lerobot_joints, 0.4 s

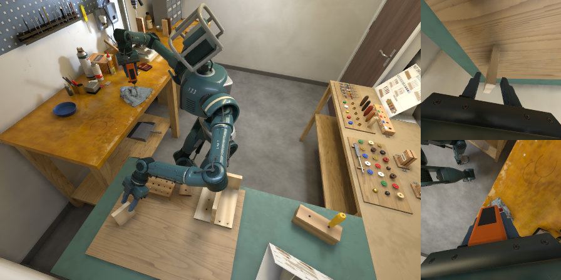R joints 120 72 -86 118 -65 114 -38, 329 -319 341, -1 -1 -100, 100 0 -1, 42. L joints 83 60 -99 108 -137 68 -97, 546 327 110, 58 22 -79, -36 93 0, 44. Torso joints 390. Base. Camera 446 820 978, -34 -58 -74, -89 45 5
{"right_j1.pos": 119.8, "right_j2.pos": 72.4, "right_j3.pos": -86.2, "right_j4.pos": 118.3, "right_j5.pos": -65.2, "right_j6.pos": 114.0, "right_j7.pos": -38.4, "right_grip.pos": 38, "left_j1.pos": 83.3, "left_j2.pos": 60.2, "left_j3.pos": -98.7, "left_j4.pos": 108.1, "left_j5.pos": -136.7, "left_j6.pos": 67.8, "left_j7.pos": -97.4, "left_grip.pos": 40, "t1.pos": 389.9, "forward.pos": 0.0, "left.pos": 0.0, "turn_left.pos": 0.0}

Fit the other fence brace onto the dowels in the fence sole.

{"right_j1.pos": 119.9, "right_j2.pos": 72.3, "right_j3.pos": -86.1, "right_j4.pos": 118.1, "right_j5.pos": -65.1, "right_j6.pos": 114.2, "right_j7.pos": -38.3, "right_grip.pos": 29, "left_j1.pos": 79.4, "left_j2.pos": 56.3, "left_j3.pos": -99.8, "left_j4.pos": 98.2, "left_j5.pos": -138.6, "left_j6.pos": 60.9, "left_j7.pos": -98.4, "left_grip.pos": 40, "t1.pos": 389.7, "forward.pos": 0.0, "left.pos": 0.0, "turn_left.pos": 0.0}
